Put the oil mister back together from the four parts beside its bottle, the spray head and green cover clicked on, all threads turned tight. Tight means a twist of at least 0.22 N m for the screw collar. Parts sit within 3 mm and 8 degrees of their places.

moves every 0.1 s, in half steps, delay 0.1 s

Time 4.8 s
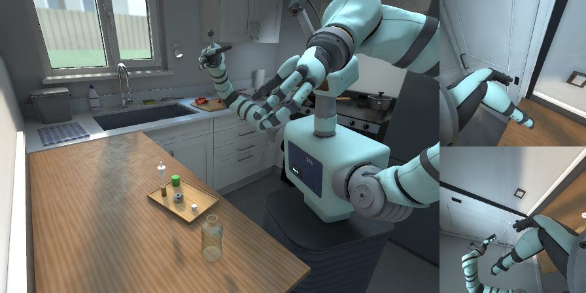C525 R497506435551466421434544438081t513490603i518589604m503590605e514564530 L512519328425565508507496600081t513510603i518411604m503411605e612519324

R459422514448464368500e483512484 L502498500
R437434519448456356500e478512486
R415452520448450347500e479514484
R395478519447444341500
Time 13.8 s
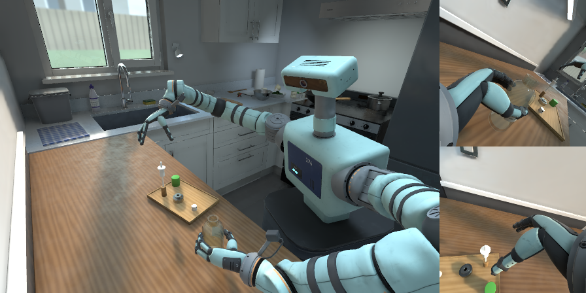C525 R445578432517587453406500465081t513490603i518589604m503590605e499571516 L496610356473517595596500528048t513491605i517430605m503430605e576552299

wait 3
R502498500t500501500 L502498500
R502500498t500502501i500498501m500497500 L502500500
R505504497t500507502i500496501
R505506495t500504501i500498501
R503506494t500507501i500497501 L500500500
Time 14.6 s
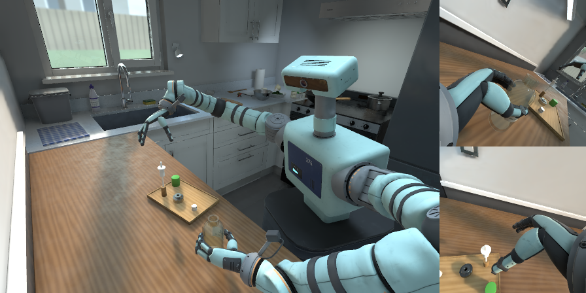C525 R446579431517587453406500465081t513492604i518587605m503588605e499571516 L497611356473517595596500528048t513491605i518431605m503430605e576552299

R503506494t500518502i500489503m500494501
R505506495t500502500i500495500m500495500
R505508495t500500499i500499499
R503508494i500502498m500496499
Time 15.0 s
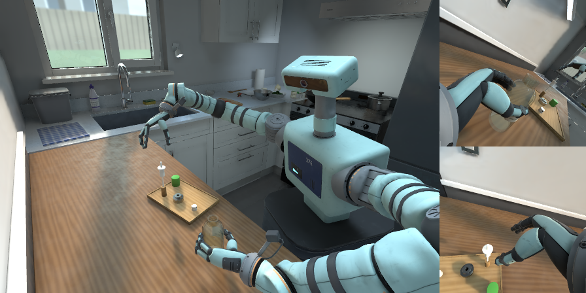C525 R446581430517587453406500465064t513504606i518579607m503583606e499572516 L496611356473517595596500528048t514491605i518431605m503430605e575552299

R503506494t500500499i500499499m500495500
R505506495500500498500t500502500i500496500m500495500
R505508495t500509500i500494500
R503508494t501528497i499482500m500491499
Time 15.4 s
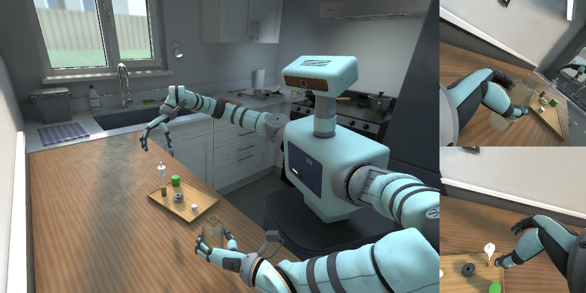C525 R447583429518587453406500465065t513501605i518579605m504578605e499573516 L496611356473517595596500528048t514491605i518431605m503430605e575552299

R503508494t500503500i500496500m500496500
R505506495t499500500i500499500m500498500
R505506495i501501500m500496501 Lt501465491
R503506494t500498500m500496500
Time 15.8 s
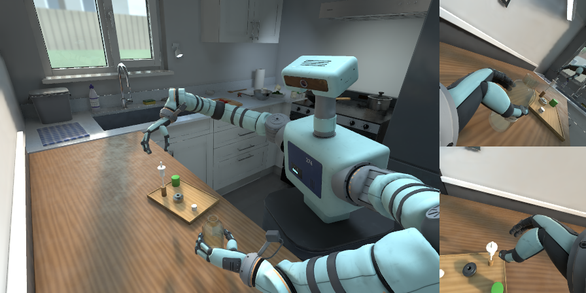C525 R447585428518587453406501465046t513512605i517570606m504572605e499574516 L496611356473517595596500528048t514491605i518431605m503430605e575552299

R503506494t500501500i500498500m500498500
R503504496t500504500i500498500m500499500
R502502498t501516498i499491499m500495499
Rt500505500i500496500m500498500
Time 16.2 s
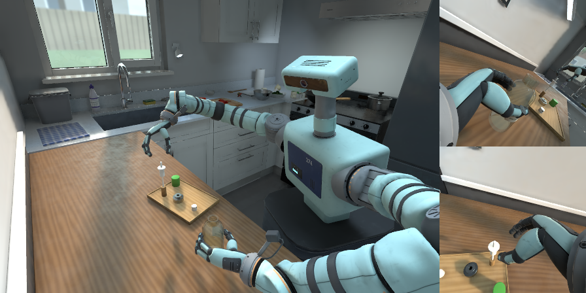C525 R448587426518587453406501465045t513511605i518569606m504569605e498575515 L496611356473517595596500528048t514491605i518431605m503430605e575552299

Rt500496500i500501500
hold
hold
R505508493
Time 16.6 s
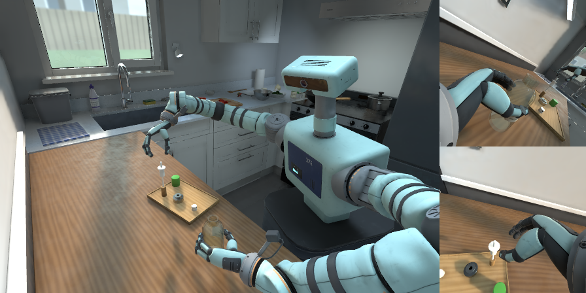C525 R448588426518587453406501465041t513514605i518566605m504567605e498575515 L496611356473517595596500528048t514491605i518431605m503430605e575552299

R507520485t500501500i500499500
R508530481500500502500m500499500
R510536480t500503500i500497500m500497500
R510536480t500503500m500499500 Lt500465491
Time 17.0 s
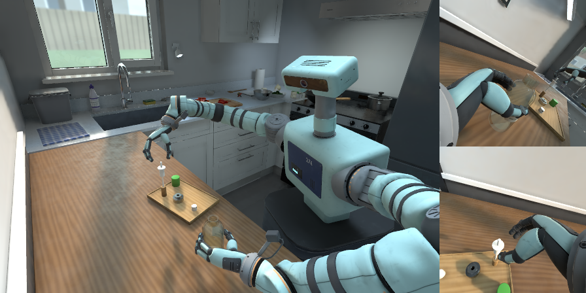C525 R449592424517587453406500465043t513512605i518567605m504567605e498577515 L496611356473517595596500528048t514491605i518431605m503430605e575552299

R508532481t500506499i500496499m500498499
R507522487t500501500i500499500m500499500
R506512491t500504500i500496500m500498500
R503504496t500499500i500500501
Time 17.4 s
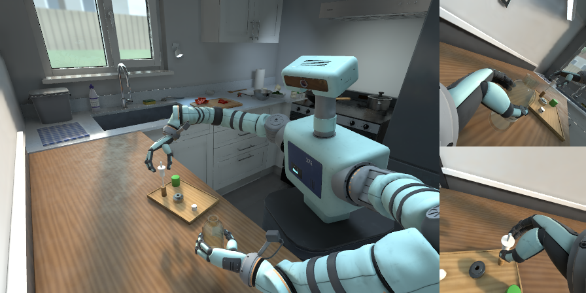C525 R450599420517587453406500465035t513516604i518563605m504565605e497581513 L496611356473517595596500528048t513491605i518431605m503430605e575552299

hold
R502498500i500501500
Rt500502500i500495499m500498500
Rt500505500i500493499m500495500
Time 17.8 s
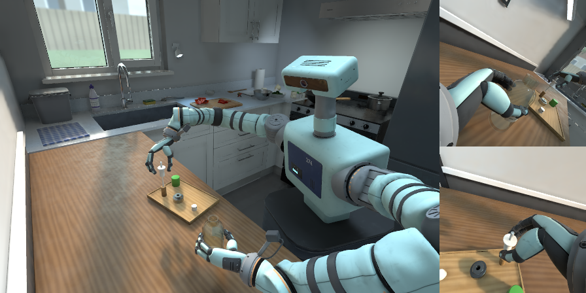C525 R450600419517587453406500465035t513515604i518563606m504563605e497581513 L496611356473517595596500528048t513491605i518431605m503430605e575552299

hold
Rt500504500i500496500m500495500
Rt500504500i500496500m500495500
Rt500504500
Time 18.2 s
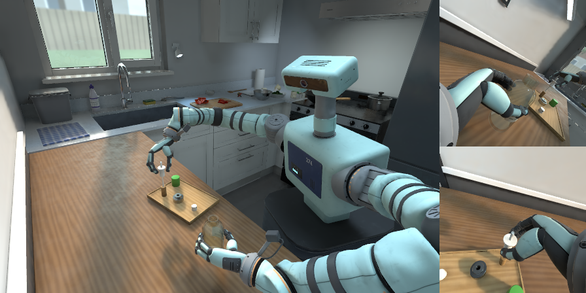C525 R450600419517587453406500465024t513520604i518556605m504558605e497581513 L496611356473517595596500528048t513491605i518431605m503430605e575552299

Rt500504500i500496500m500495500
Rt500504500i500496500m500495500
Rt500504500i500496500
Rt500504500i500496500m500495500
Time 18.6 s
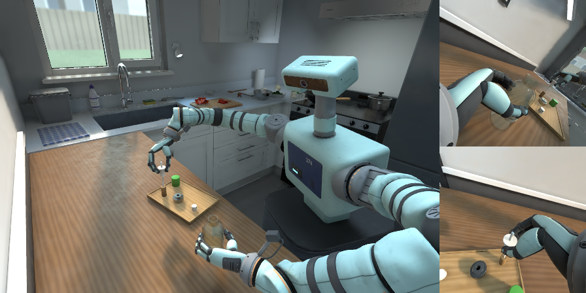C525 R450600419517587453406500465015t513524604i518552605m504552605e497581513 L496611356473517595596500528048t513491605i518431605m503430605e575552299

Rt500499500i500501500m500495500
Rt500502500i500499500m499500500
Rt500507498i500497499m500500499
Rt501509498i500496499
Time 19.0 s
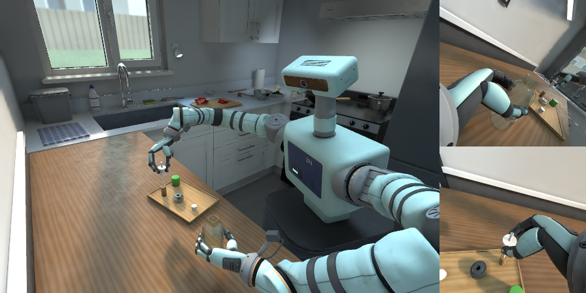C525 R450600419517587453406500465014t513524605i518551605m503550606e497581513 L496611356473517595596500528048t513491605i518431605m503430605e575552299

Rt500507498m500498499
Rt500505499
hold
Ri499496499
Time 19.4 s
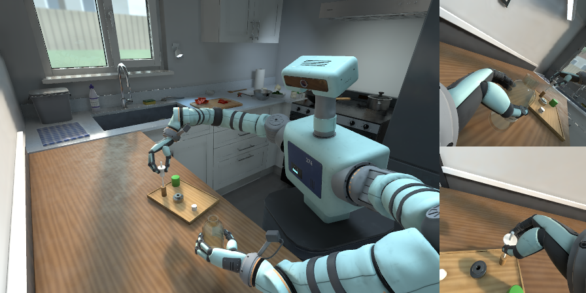C525 R450600419517587453406500465012t513526604i518551605m503551605e497581513 L496611356473517595596500528048t513491605i518431605m503430605e575552299

hold
R502494500t501506499
R502484500
R502472500
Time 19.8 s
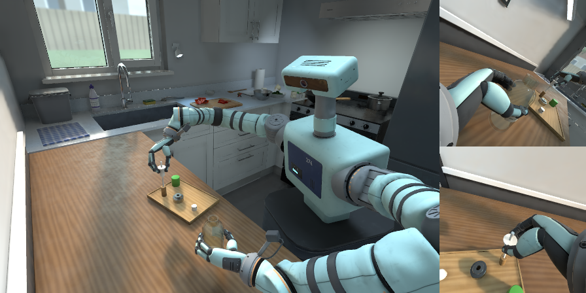C525 R450600419517587453406500465012t513526605i517551605m503551605e497581513 L496611356473517595596500528048t513491605i518431605m503430605e575552299

R502450500i500495498
R503430496500498500500
R517426477500492500500
R533432453500486500500
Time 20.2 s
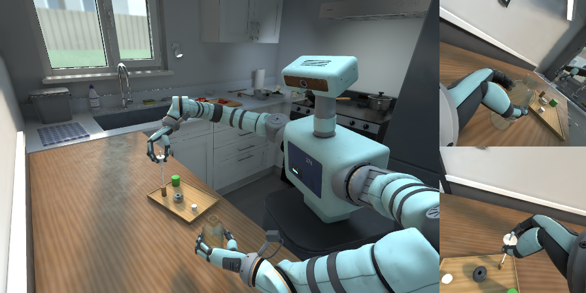C525 R451588418518587453407500464012t513526605i517550605m503551605e496576512 L496611356473517595596500528048t513491605i518431605m503430605e575552299

R547444436500482500500 L502500500
R555454427500480500500t500507498i500495499m501497499
R555460423500478500500
R556462421498478500500
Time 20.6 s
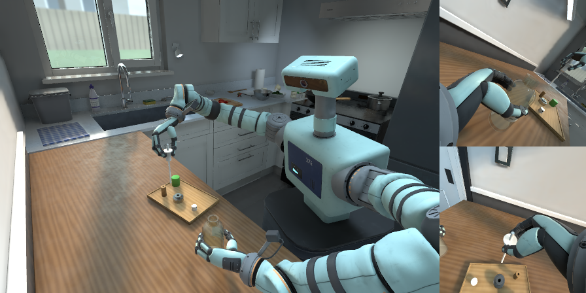C525 R462577404524587457413500451012t513526605i518551605m503550605e492570502 L496611356473517595596500528048t513491605i518431605m503430605e575552299

R558464421498478500500
R560468422500476500500
R558470419500476500500
R558474417498478500500
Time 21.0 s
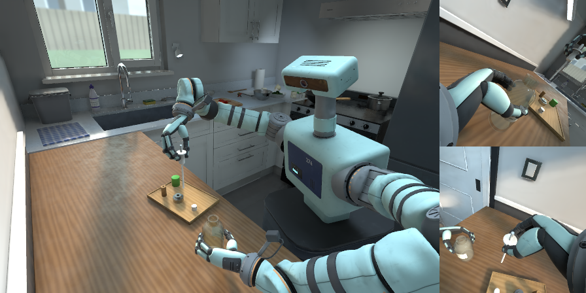C525 R475570386532587462423500436012t512526605i518550605m504550605e488565487 L496611356473517595596500528048t513491605i518431605m503430605e575552299

R560482418498478500500
R560488420498476502500
R558496421498476502500
R555502427498478500500
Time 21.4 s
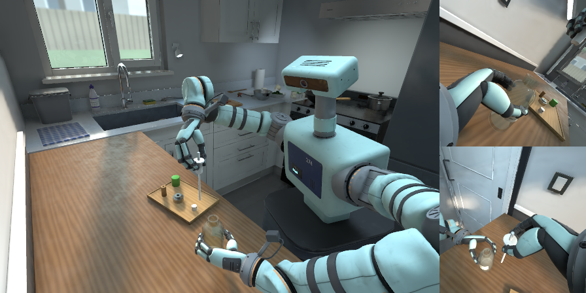C525 R488567368538587468436500423012t512526605i518550605m504550605e488562469 L496611356473517595596500528048t513491605i518431605m503430605e575552299

R541502447498484500500
R526502468500492500500
R512500488500496500500
hold
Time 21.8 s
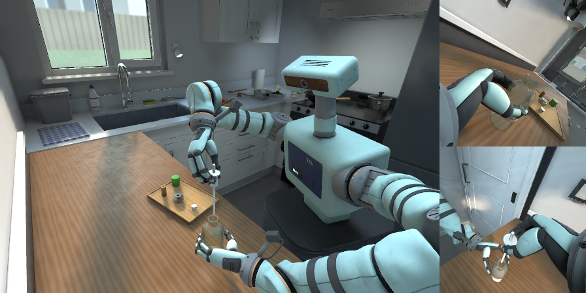C525 R496568357541587472444500417012t512526605i518550605m504550605e490562457 L496611356473517595596500528048t513491605i518431605m503430605e575552299

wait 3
Rt501507498m500498499
R501498504
hold
hold
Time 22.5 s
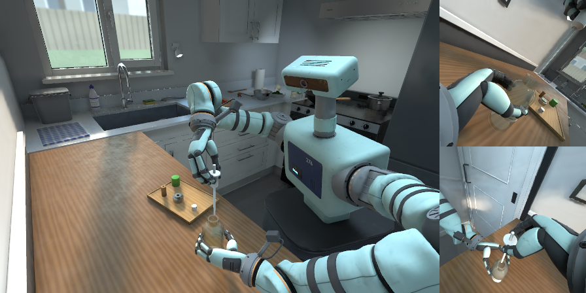C525 R496568357541587472444500417012t513526604i518550605m504550605e490562456 L496611356473517595596500528048t513491605i518431605m503430605e575552299

hold
R497506504
R497518504500500498500
R497542504
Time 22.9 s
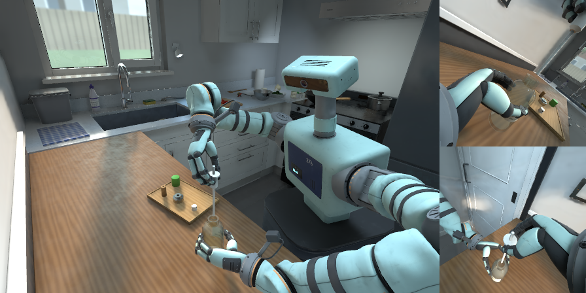C525 R496569358542587472444500417012t513526604i518550605m504550605e490563457 L496611356473517595596500528048t513491605i518431605m503430605e575552299

R500564502
R502574502
R502574502
R502562502
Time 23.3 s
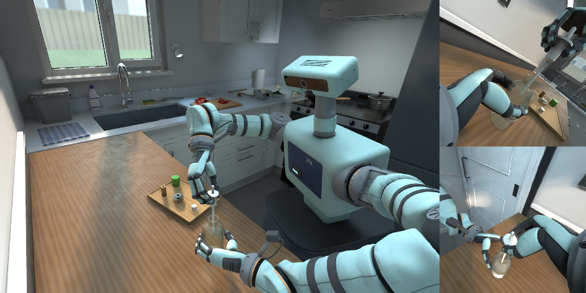C525 R495584358542586472444501417012t513526604i518550605m504550605e488571459 L496611356473517595596500528048t513491605i518431605m503430605e575552299

R502544502
R502526502
R502514502
R502506502
